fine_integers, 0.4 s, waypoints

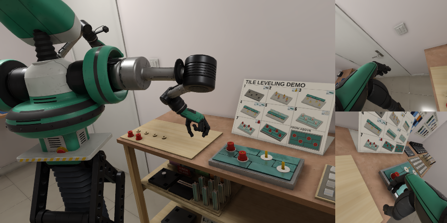R 243 -459 957, 1 -1 -100, 0 -100 1, 37, tips 14 21 124, 24 73 125, 6 73 125, -10 40 66, -21 39 60. L 548 60 1295, 0 0 -100, -100 0 0, 96, tips 15 12 123, 21 -106 124, 4 -106 125, -13 -107 122, -28 -104 102. Base. Camera -705 -555 1412, 92 21 -33, 18 -97 -13
24257,-45928,95670,31351,-23,97,3737,1447,2050,12406,2360,7305,12505,585,7268,12490,-979,4020,6625,-2094,3908,5967,54769,6041,129489,-22211,22217,-3,9600,1509,1198,12309,2107,-10567,12423,400,-10621,12529,-1252,-10689,12155,-2811,-10439,10221,0,0,0

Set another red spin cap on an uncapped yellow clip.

30916,-32371,95565,31396,1138,103,3722,1379,2043,12412,2352,7335,12514,584,7306,12489,-983,4023,6639,-2067,3909,5969,54811,6045,129473,-22218,22227,4,9600,1509,1198,12309,2107,-10567,12423,400,-10621,12529,-1252,-10689,12155,-2811,-10439,10221,23,7,3
